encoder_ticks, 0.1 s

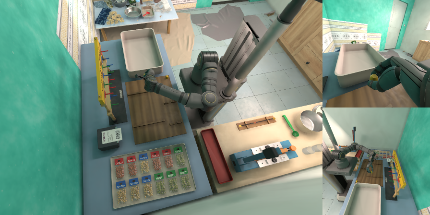R joints -79 94 -90 115 43 68 122, 422 -80 160, 40 -49 -77, -72 -69 7, 15, tips 13 25 104, 18 51 105, 3 52 105. Torso joints 540. Base. Camera 492 569 1001, -13 -42 -90, -97 23 3
1154,3120,1026,3356,2539,2821,3435,15,13,25,104,18,51,105,3,52,105,540,0,0,2048

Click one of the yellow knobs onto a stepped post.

1239,3052,977,3339,2538,2684,3276,0,14,41,99,18,43,102,4,46,103,540,0,0,2048
